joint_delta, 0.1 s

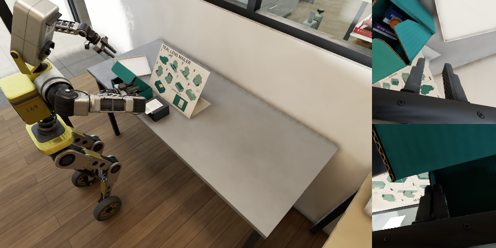R joints 68 21 -115 116 -21 -106 113, 460 -58 900, 99 -7 -14, 7 100 4, 2. L joints 115 66 -113 120 82 -50 4, 480 204 1003, 52 -32 -79, 75 62 24, 30. Torso joints 388. Base. Camera -65 -1068 1791, 45 49 -74, 74 -67 0

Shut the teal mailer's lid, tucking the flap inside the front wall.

R500499501499502500499498 L517444519445617427385516 B500500500
